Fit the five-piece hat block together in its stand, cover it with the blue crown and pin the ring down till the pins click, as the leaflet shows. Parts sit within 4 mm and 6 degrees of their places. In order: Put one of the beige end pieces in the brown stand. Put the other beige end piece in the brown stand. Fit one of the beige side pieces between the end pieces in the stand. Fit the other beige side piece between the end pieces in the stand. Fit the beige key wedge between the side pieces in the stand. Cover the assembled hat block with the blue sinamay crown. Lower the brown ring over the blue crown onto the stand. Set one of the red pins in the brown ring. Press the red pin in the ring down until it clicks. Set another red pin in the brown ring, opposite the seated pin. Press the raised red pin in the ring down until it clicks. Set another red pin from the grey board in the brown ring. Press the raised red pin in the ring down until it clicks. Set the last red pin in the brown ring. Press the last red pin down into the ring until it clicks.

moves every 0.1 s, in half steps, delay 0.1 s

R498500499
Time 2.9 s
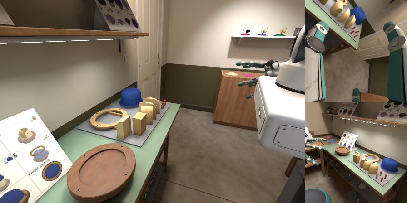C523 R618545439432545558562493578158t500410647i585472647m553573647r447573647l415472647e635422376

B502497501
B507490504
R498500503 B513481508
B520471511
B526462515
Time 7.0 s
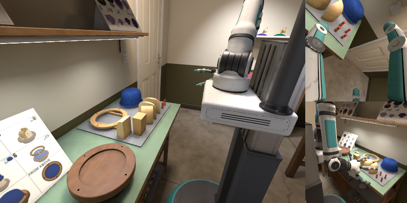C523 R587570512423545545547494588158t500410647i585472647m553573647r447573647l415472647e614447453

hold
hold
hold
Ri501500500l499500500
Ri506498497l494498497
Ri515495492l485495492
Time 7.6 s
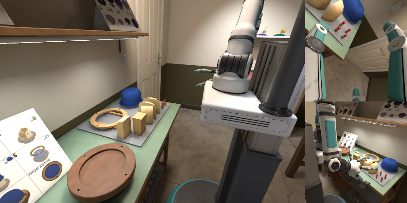C523 R587570512423545545547493588158t500410647i585472647m553573647r447573647l415472647e614447453

Ri518494489l482494489
hold
Ri515495489l485495489
Ri511496491l489496491
Ri507498494l493498494
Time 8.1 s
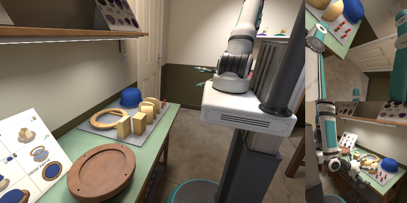C523 R587570512423545545547493588158t500410647i605466635m553573647r447573647l395466635e614447453

Ri503499497l497499497
R497490500t500502500m499498500r501498500
R497466500t500506500m497495500r503495500
R492450500502496496500t500509500m495493500r505493500
R475460499511480485500t500511500m494492500r506492500
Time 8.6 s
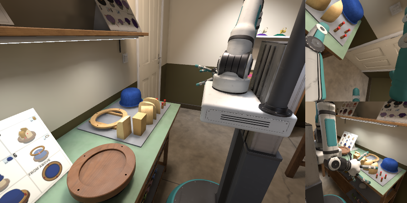C523 R586567512423545545547493588158t500412647i613463629m551571647r449571647l387463629e612445450

R455482501518466475500t500510500m494491500r506491500
R445502502521458473500t500507500m493491500r507491500
R442512502520454474500t500505500m494491500r506491500
R445516502520454474500t500505500m493491500r507491500
R446514503522454474500t500506500m493491500r507491500
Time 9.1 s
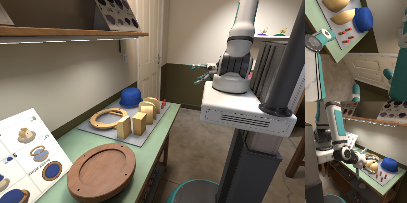C523 R575563511422555528515473595128t500426647i613463629m542557647r458557647l387463629e602441446

R446512501522454474500t500507500m493491500r507491500
R449512501522454477500t500508500m493491500r507491500
R450512499524452478500t500508500m493491500r507491500
R452512501524452478500t500508500m493491500r507491500
R452512501525454480500t500508500m497496500r503496500
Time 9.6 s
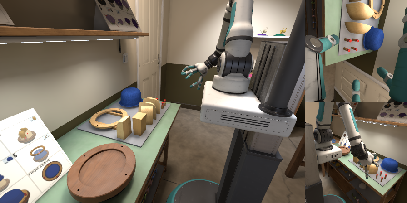C523 R563567511427568510471457586103t500435647i613463629m533546647r467546647l387463629e595441448

R452512501526454481500t500508500m497496500r503496500
R453512499526452481500t500509500
R453512499525452483500t500501499m499498499r501498499
R452512498525452483500t500509498i498501502m495492498r505492498l502501502
R452512498526452484500t500502500i500500501m500499500r500499500l500500501
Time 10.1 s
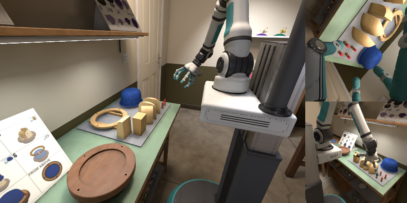C523 R549571511441581496427450547082t500448647i613463629m528539647r472539647l387463629e588442449

R453512499526452487500t500505500
R453512499526452487500
R450512499526452487500m501502500r499502500
R451512496526452487500i501500499l499500499
R451512496525452488500
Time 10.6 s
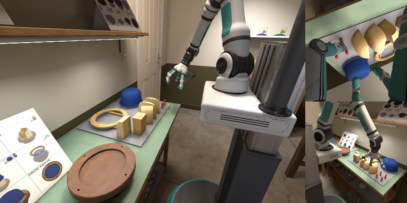C523 R537575511455589493411455502077t500453646i612464630m527537647r473537647l388464630e580443450

R450512499526450490500
R450514499526450490500i502499498l498499498
R449514498524450491500
R446514498524450491500
R445516496526450493500i501500499l499500499
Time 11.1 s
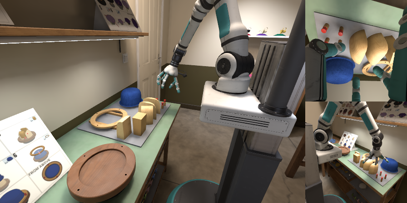C523 R522579511468595497420472447078t500453646i612464630m528538647r472538647l388464630e572444452

R442516496526450493500
R441516497524450494500
R439516499523452495500
R446520498520458495500i502499498l498499498
R465528497513470496500
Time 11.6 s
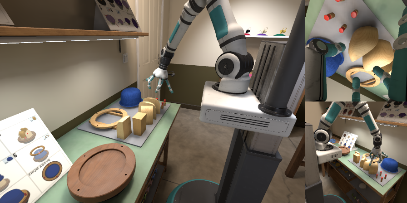C523 R506585511474596506453493412078t500453646i611464631m528538647r472538647l389464631e563448453

R482530498509482498500
R494518500504492499500i501500499l499500499
hold
hold
hold
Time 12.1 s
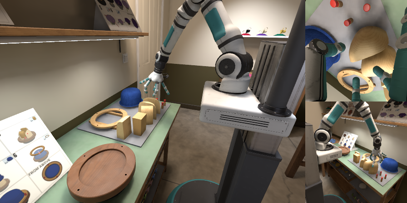C523 R501590511476597508468500405078t500453646i613463629m528538647r472538647l387463629e557451455

R501498499
hold
R501496499
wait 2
R504498499
hold
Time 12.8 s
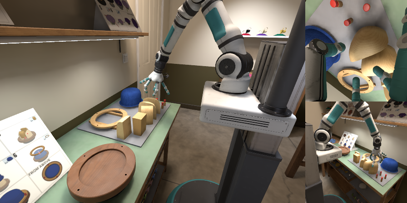C523 R501590511476597508468500405078t500453646i613464629m528538647r472538647l387464629e558451455

hold
R503512497
R503530497500502500500
R506548497500504500500
R506558497
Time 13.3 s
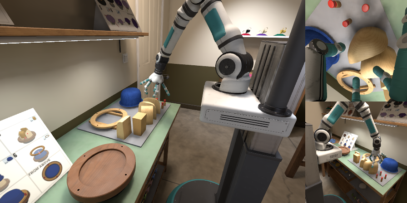C523 R501593511476597509467500406078t500453646i613464629m528538647r472538647l387464629e556452457

R506560497
R504554499
R501544499
R501534499
R501520499
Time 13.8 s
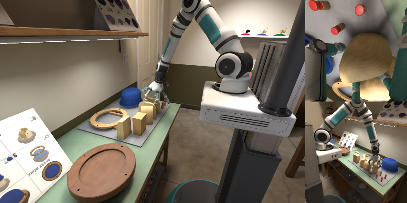C523 R502608510476597509466500406078t500453646i613464629m528538647r472538647l387464629e550460464

hold
hold
hold
Rt500504500m498497500r502497500
R501500499t500507500m496494500r504494500
Rt500510500m494491500r506491500
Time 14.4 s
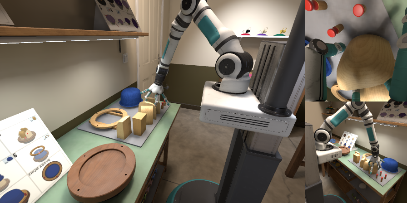C523 R502611510476597509466500406077t500453646i613464629m527538647r473538647l387464629e549462465

Rt500511500m493490500r507490500
Rt500511500m493490500r507490500
Rt500511500m493491500r507491500
Rt500505498i498500501m497496498r502497498l502500502
Rt500513493i495501504m494490494r506490494l505501504
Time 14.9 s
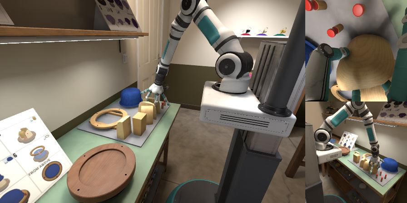C523 R502611510476597509466500406053t500465647i613464629m520528648r480528648l387464629e549462466

Rt500521488i494502505m491484490r509484490l506502505
Ri494502505l506502505
R503486500t500523490i494502505m492483493r508483493l506502505
R503472500t500523490i494502505m493484494l506502505
R501456499i494502504m494484494r506483494l506502505
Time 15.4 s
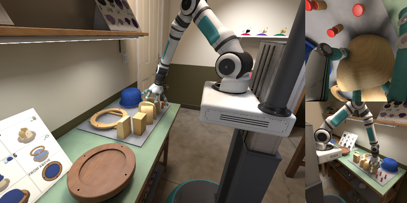C523 R502610510476597509466500406049t500466646i606466635m517527645r483527645l394465635e549461465

R503444497i494502504m494483493r506482493l506502504
R501422499i494502504l506502504
R501400499499502501500i493502504m495483493r505482492
R502386496501504504500t500523489i493502504l505501503
R500380492505508506500i493502504m495482493r504481492l504501502
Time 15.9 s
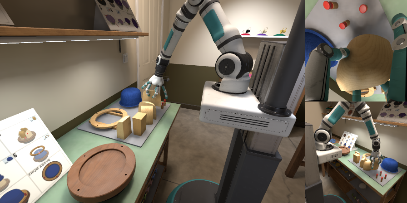C523 R502593510475597509465500406049t500466646i597468641m517526646r483527646l402468641e557451456

R490400460504508504500i494502503m496482493
R478434420500506503500
R471470394496502498500r503481493l503501501
R467492384493500495500
R467502381492500494500m497482493l503501501
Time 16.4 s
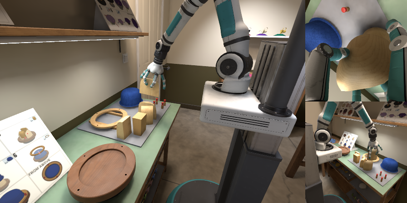C523 R498572496473596512460501408049t500466646i589471645m517526646r483526646l407469643e567441438

R467504381492500494500l503501501
R468504380493498493500
R468504380495498494500m498482493r502480492
R468504380496500496500
R468504380497500497500
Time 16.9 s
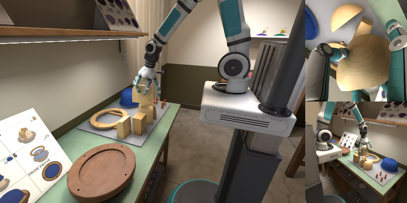C523 R489573466479598507460499408049t500466646i589471645m517526646r483526646l411471645e566439428

R468504380499498496500
R468504380m499482493r501481493
R467504381500498500500
R468504380m500482494
R468504380501500501500
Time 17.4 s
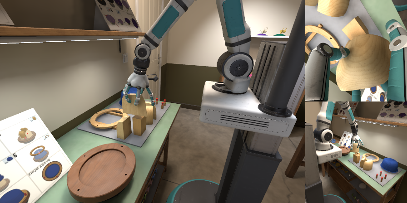C523 R479575431483598508461500408049t500465646i589471645m517526646r482526646l411471645e561440419

R468502380501500504500m501482494r500481493
R470504381500500506500
R470504381498500507500
R468504383500500508500
R470504384500500508500m501482494r499480493
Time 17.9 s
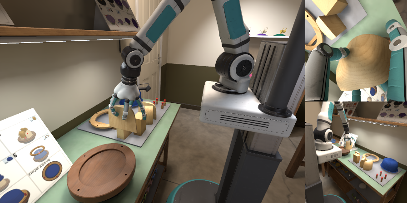C523 R470577398480597510461501408049t500465646i589471645m518526646r482526646l411471645e554443409

R476512400498502507500
R482526424
R490540457499502501500
R498548486500504500500m503482494r498480493
R503534500
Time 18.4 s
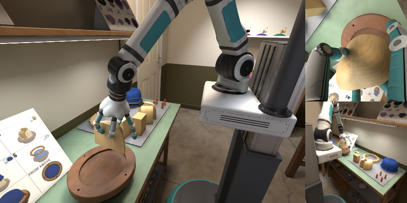C523 R464581375476596511459500409049t500465646i589471645m518525646r482526646l411471645e545450397

R504512502
R504498502
Rm503482494r497480493
hold
hold
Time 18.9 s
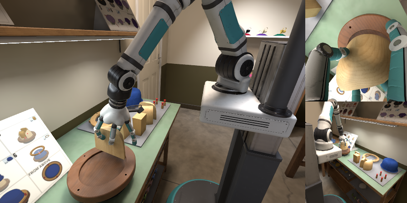C523 R464588374476596511458500409049t500465646i589471645m518525646r482525646l411471645e542452396

hold
R501496504m504482495r496481494
hold
R503496503
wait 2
R504512499500502497500
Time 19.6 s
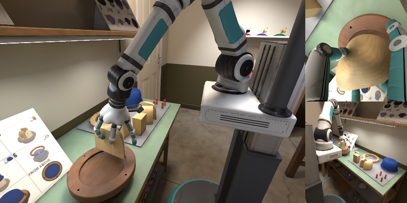C523 R464588375476596511458500409049t500465646i589471645m519525646r481525646l411471645e542452396

R504528499
R503530497499502499500t500525488m505482494r496481494
R501522499
R504516502
R504514504
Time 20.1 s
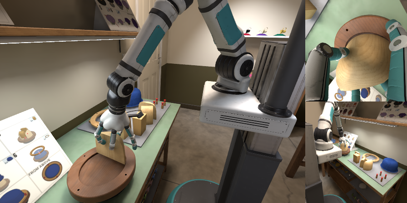C523 R464594374478597511457500410050t500465646i589471645m519525646r481525646l411471645e538455394

R505508506
R505502509
hold
hold
R504498502501500499500
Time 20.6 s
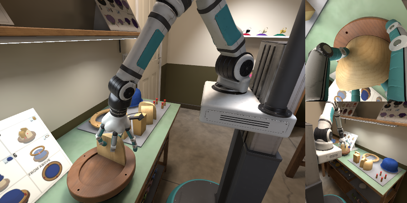C523 R464597375477597511456500410050t500465646i589471645m520525646r480525646l411471645e537456394

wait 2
Rt500519492m499488496r501488496
Rt500507498m501495499r499495499
Rt500499500m501500500r499500500
Rm501500500r499500500
Rt500499500m502500500r499500500
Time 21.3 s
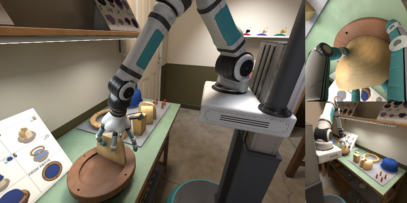C523 R464597375478597511456500410051t500464647i589471645m519526646r480526646l411471645e537456394

Rm502500500r499500500
Rt500498500i502500499m503502500r498502500l498500499
Rt500494500i509497495m506506500r495507500l491497495
Ri513496492m506507500r495508500l487496493
Rt500497500i513496492m505507500r495508500l483494490
Ri512496492m501503500r499503500l488496492
